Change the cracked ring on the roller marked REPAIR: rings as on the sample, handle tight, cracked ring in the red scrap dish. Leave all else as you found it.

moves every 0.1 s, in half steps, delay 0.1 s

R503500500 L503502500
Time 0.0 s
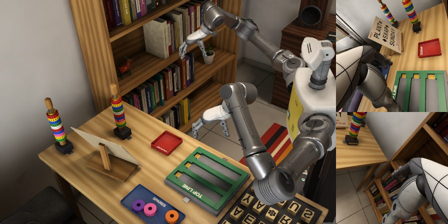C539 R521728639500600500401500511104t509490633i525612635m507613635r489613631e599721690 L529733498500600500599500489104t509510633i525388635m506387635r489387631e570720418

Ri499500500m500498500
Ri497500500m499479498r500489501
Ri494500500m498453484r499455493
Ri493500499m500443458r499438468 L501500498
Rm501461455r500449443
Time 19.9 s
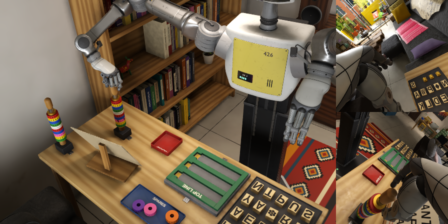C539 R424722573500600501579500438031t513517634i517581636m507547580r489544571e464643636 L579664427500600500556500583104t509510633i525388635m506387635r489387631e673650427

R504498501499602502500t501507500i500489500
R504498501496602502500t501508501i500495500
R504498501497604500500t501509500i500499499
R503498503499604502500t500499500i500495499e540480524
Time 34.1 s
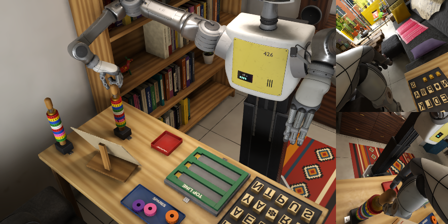C539 R424721573500600501600500498022t514524634i517578636m507547580r489544571e457643625 L579664426500600500556500583104t509510633i525388635m506387635r489387631e673650427

R503500503499614502500
R504500501499614502500e542508557
R504500501499612502500
R504500501496612502500e555510559
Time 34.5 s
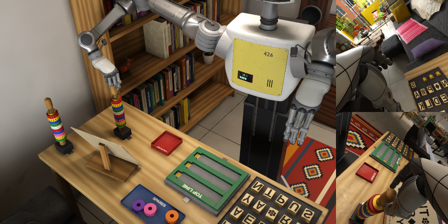C539 R424721572500600501566501425022t514524634i517578636m507547580r489544571e468643639 L579664426500600500556500583104t509510633i525388635m506387635r489387631e673650427

R505502504499614502500
R504500501499612502500e551494541
R504498501497602503500
R503496500496588502500
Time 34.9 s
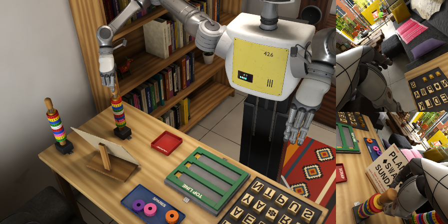C539 R424721573501600502490502401022t514524634i517578636m507547580r489544571e483644654 L579663427500600500556500583104t509510633i525388635m506387635r489387631e672650427

R503498500496554502500
hold
hold
hold
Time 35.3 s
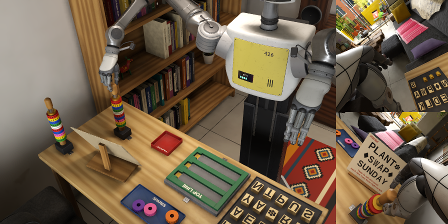C539 R424721572500600500459500409022t514524634i517578636m507547580r489544571e489638656 L579664426500600500556500583104t509510633i525388635m506387635r489387631e672650427

hold
hold
R504500501500498500500t501503500i500496500
R504500501500496500500t501505500i500495500
